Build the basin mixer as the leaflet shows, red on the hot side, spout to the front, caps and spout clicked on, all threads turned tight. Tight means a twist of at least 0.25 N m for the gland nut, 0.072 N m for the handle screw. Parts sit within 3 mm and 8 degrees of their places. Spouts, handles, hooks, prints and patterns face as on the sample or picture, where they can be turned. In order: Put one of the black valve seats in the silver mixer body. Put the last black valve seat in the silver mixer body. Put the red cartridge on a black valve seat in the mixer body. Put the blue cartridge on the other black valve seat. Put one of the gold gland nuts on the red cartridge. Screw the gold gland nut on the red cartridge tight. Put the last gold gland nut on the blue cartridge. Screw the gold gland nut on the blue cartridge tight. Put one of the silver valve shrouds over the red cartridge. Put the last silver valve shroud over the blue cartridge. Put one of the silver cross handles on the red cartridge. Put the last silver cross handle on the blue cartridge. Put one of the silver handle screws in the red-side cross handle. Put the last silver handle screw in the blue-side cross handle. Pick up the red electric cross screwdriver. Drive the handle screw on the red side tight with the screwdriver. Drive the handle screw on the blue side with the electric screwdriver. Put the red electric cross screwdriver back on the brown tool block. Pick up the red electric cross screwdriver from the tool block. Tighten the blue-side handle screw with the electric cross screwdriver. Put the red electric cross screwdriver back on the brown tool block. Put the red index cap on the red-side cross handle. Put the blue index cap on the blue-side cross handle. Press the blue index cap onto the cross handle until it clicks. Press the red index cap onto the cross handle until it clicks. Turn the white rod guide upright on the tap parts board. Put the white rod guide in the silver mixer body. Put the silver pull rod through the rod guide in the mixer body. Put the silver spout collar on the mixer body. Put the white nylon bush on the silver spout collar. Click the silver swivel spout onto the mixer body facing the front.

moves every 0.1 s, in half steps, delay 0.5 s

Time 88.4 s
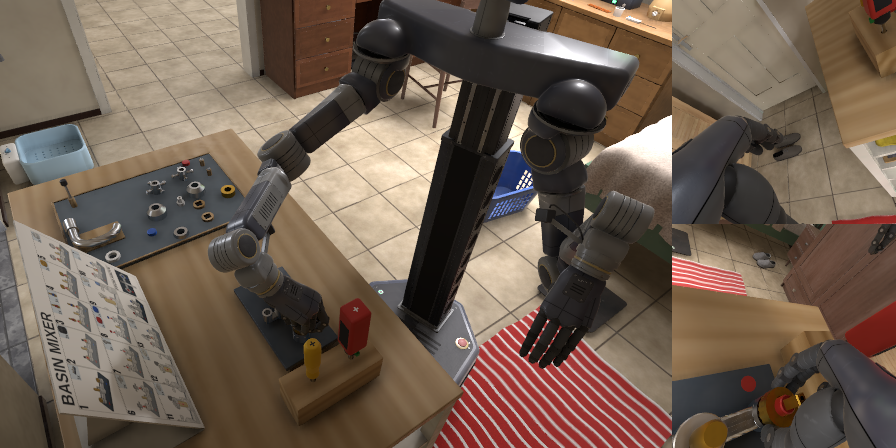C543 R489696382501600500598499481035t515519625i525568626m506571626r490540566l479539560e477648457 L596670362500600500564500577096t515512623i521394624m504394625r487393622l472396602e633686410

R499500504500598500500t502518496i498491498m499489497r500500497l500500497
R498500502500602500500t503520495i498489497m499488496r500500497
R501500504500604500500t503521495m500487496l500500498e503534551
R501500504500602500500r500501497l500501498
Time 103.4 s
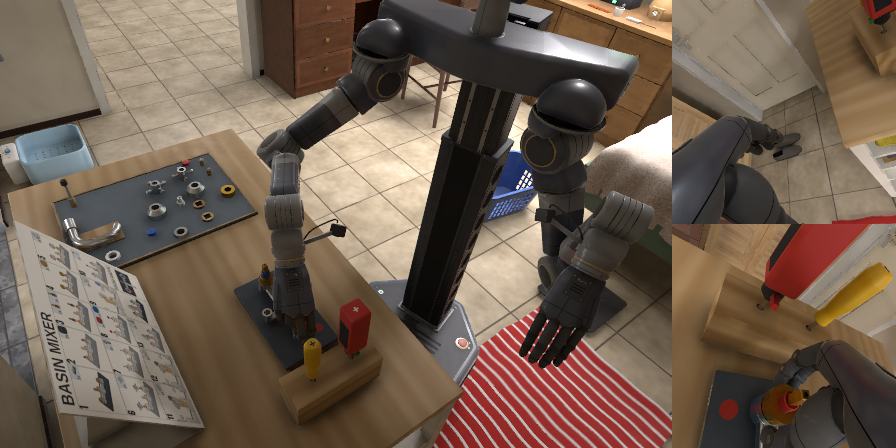C543 R489697383500600501537501407042t515518624i525574626m506576626r490542557l478542552e471660480 L596670362500600500564500577096t515512623i521394624m504394625r487393622l472396602e633686410

R500498502500458500500t500505500i500494500m500495500
R500498502500476500500
R501498504500488500500t499499500i500494500m500495500
Rt499499500i500499500m500496500
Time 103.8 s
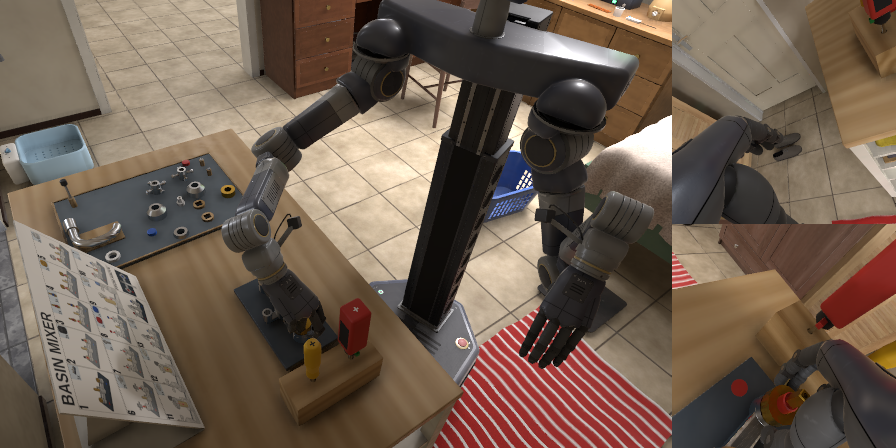C543 R489697383500600501585501448042t515518624i524575626m506576625r490540561l478540555e472653469 L596670361500600500564500577096t515512623i521394624m504394625r487393622l472396602e633686410

Rt500503500i500498500m500499500
R498500502500502500500t500513498i499495499m500497499r500500498l500501499
R498500502500516500500t501518496i499492498m500495498r500500497l501500497
R500500502500536502500i499492498m500494498e482518539
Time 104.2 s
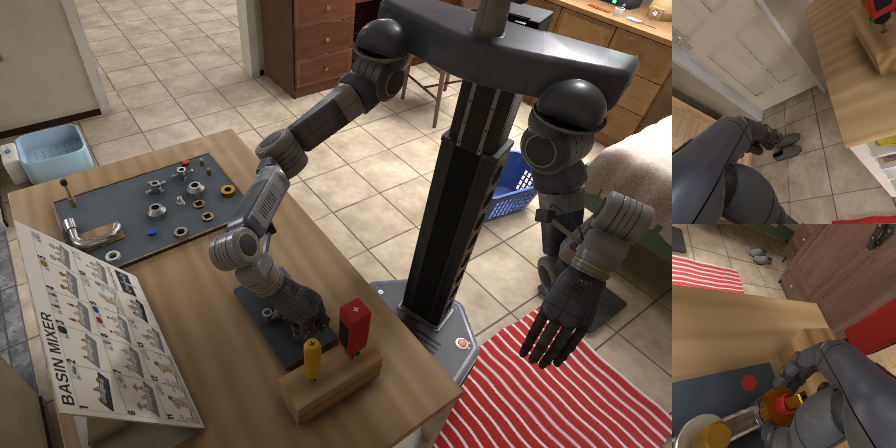C543 R489697382501600501598500481035t516520625i524570626m506571625r490540566l479539559e476647458 L596670361500600500564500577096t515512623i521394624m504394625r487393622l472396602e633686410

R501500504498562502500t501518496i499490497m500491497r500500497l501500497
R501500504498584500500i499489497r500500497
R498500502500596500500t502518496r500500497l500500498e483544580
R498500502500598500500t504521495i498489497m499490497r500500497l500500498
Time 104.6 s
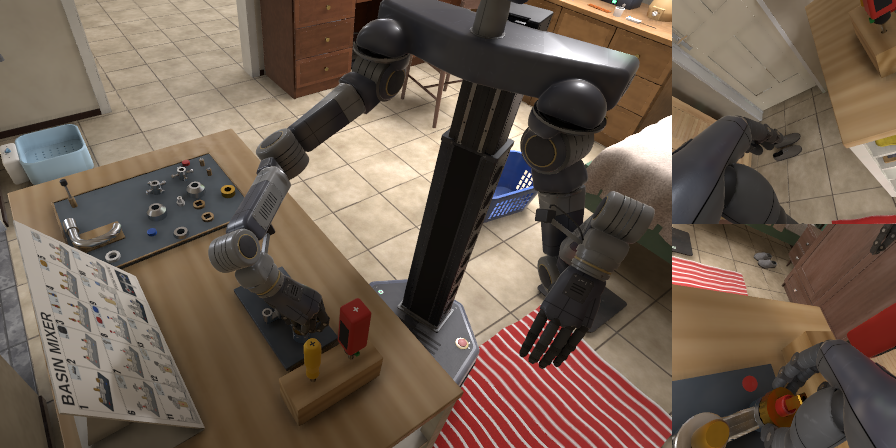C543 R489697382501600501598500480034t516521625i524569626m506570625r490541565l479539559e476647459 L596670361500600500564500577096t515512623i521394624m504394625r487393622l472396602e633686410

R499500504500598500500t505522494i498488497m499489496l500501498e513550550
R499500504500598500500r500501497l500501498
R499500504500598500500m499488496l500501498
R499500504500598502500
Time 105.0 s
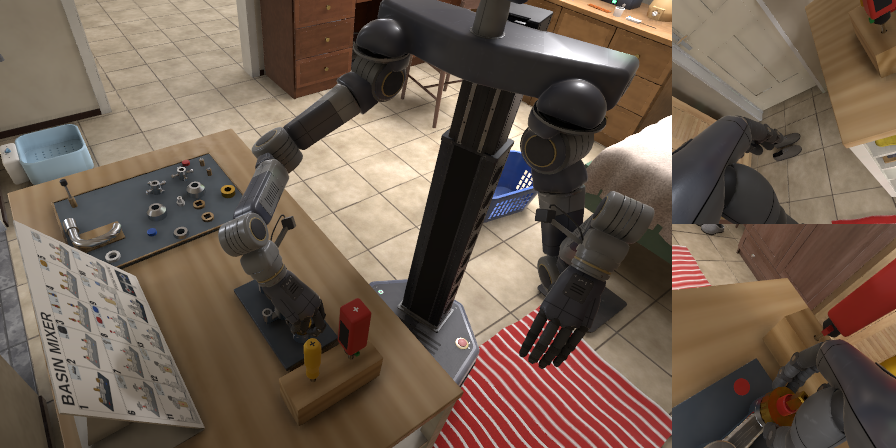C543 R489697382500600500576500435032t514522624i525568625m507570625r490540561l479539555e471656475 L596670362500600500564500577096t515512623i521394624m504394625r487393622l472396602e633686410

R499500504502600502500r499501498l500501499
R499500504502602502500
R499500504500594502500
R499500506500576502500e525496447
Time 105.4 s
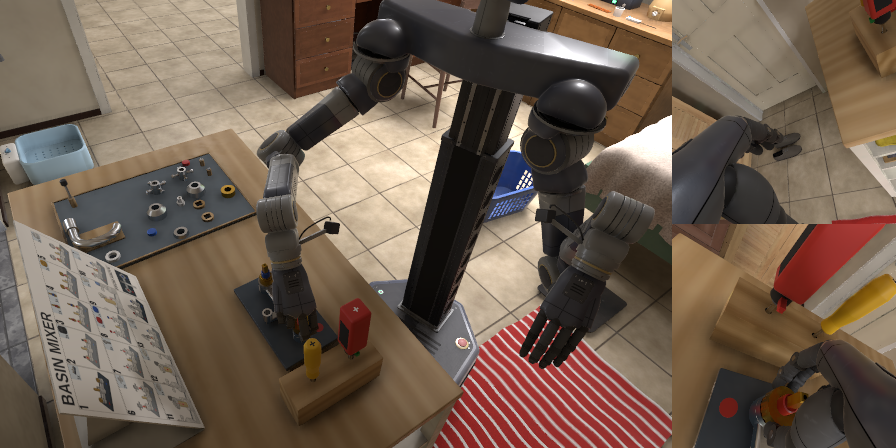C543 R490697382500600500522500402031t515523624i525569626m506571625r490541559l479540553e473664482 L596670361500600500564500577096t515512623i521394624m504394625r487393622l472396602e633686410

R499498506502552502500i497486496r500501499l500501500
R501498506502526502500
hold
hold
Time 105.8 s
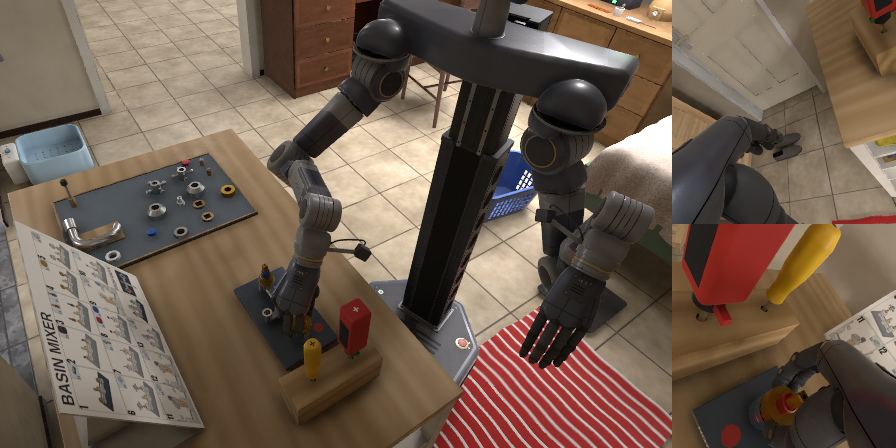C543 R489697382501600500443500418031t516523624i525569626m506571625r490542556l478541551e482669475 L596670361500600500564500577096t515512623i521394624m504394625r487393622l472396602e633686410

R499500506504498499500t502517496i499489497m500491497
R499500506504494499500t500506499i499496499m500496499
R502498508502478502500t500499500i500501500m500501500
R501500506502456502500t499498500i500502500m500502500
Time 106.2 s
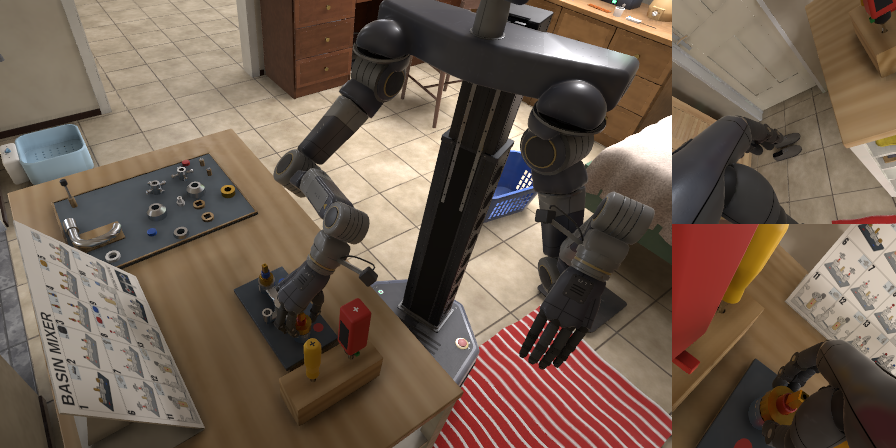C543 R489697382500600499420499439031t516523624i524569626m506570625r490543556l478542551e484668470 L596670361500600500564500577096t515512623i521394624m504394625r487393622l472396602e633686410

R501500506502430500500t499497500i500502500m500503500
R501500506502408500500t499496500i500503500m500504500e465490553
R499500504502400500500t499495500i500507500m500506500r500499502l500500502
R497500503500400500500i500506499r500498506l501498505
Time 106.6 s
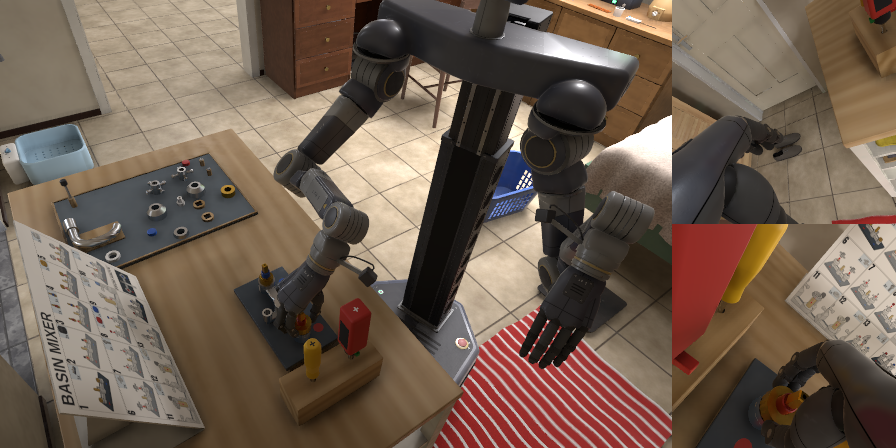C543 R489697382500600499423500436033t517523624i524570626m506571625r490543556l478542551e483669471 L596670361500600500564500577096t515512623i521394624m504394625r487393622l472396602e633686410

R498500502500400498500i500503499m500501500r500499505l500499503
R498500502500400498500l501498505
R498498502500400500500i500499500r500500502
R500498502500400500500r500500502
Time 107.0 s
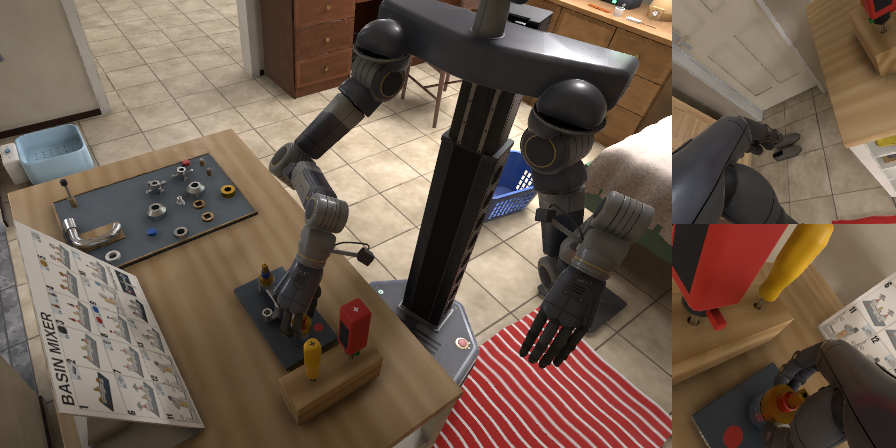C543 R490697383500600501468501405041t516519624i524574626m506576625r490543556l478542551e477667481 L596670362500600500564500577096t515512623i521394624m504394625r487393622l472396602e633686410

R500498500500408498500r500500502l500500502
R502498502500424498500r500500502
R502498502498450498500r500500502
R500498502498478500500m501500500r500500502
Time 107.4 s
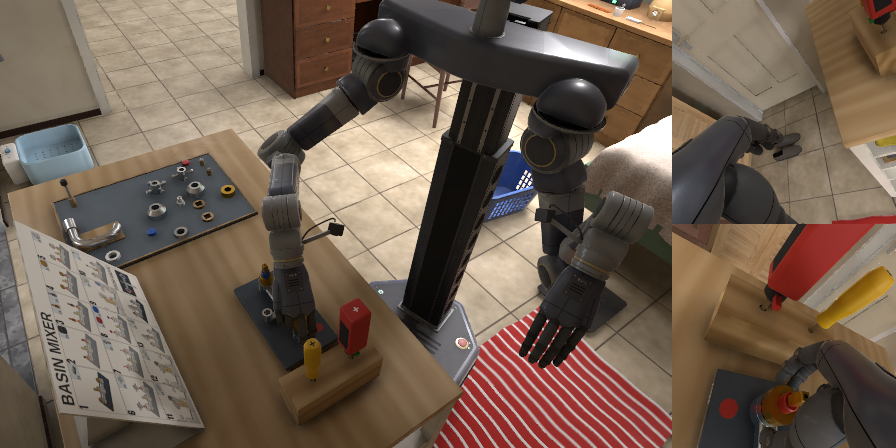C543 R489697383500600501532501405047t516516624i524579625m506578625r490541561l478540555e473662481 L596670362500600500564500577096t515512623i521394624m504394625r487393622l472396602e633686410

R499498504
Rr500499501
R501500504500500500500
R500500502500496500500
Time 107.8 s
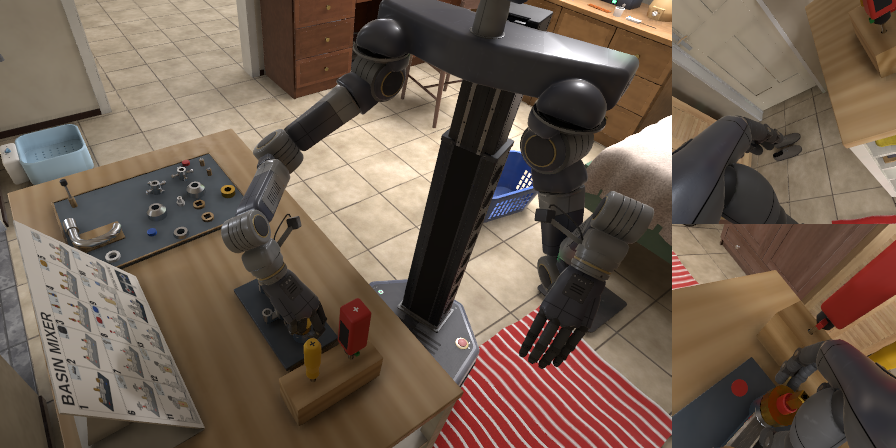C543 R489697382500600501586500450047t516516624i524578625m506578625r490541564l478539559e473653467 L596670361500600500564500577096t515512623i521394624m504394625r487393622l472396602e633686410

R500500500500492500500
R500500500500492500500
hold
R498498502500498500500
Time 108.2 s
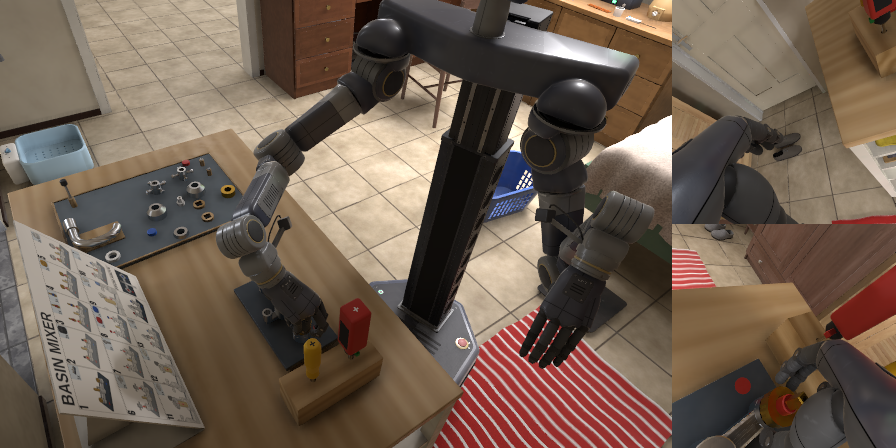C543 R489697383500600500589500454047t516516624i524578625m507578625r490540566l478539559e473653467 L596670362500600500564500577096t515512623i521394624m504394625r487393622l472396602e633686410

Rt499504500i500496500m500495500
Rt499505500i500495500
Rm500495500
Rt500504500i500495500m500495500
